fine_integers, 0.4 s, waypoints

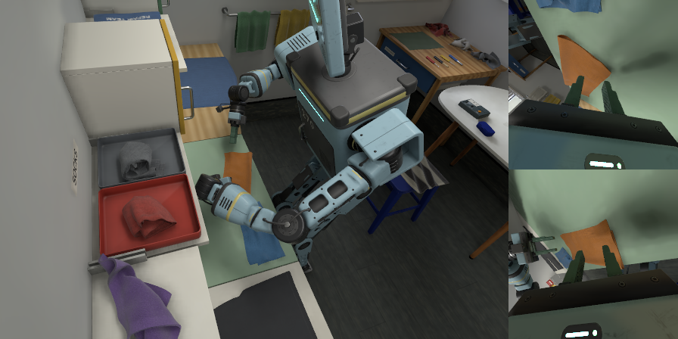R 317 -254 74, 28 61 -74, -42 -62 -67, 34. L 421 -33 54, -47 -47 -75, 88 -24 -41, 34. Base. Camera 657 667 1012, -30 -59 -75, -93 35 10
31661,-25441,7449,-23175,6618,-1407,3392,42057,-3337,5422,21787,19041,-11010,3446,0,0,0

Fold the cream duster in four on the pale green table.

33941,-26052,10733,-21294,11818,-655,3792,42197,895,8300,18760,17718,-9218,3746,6,1,0
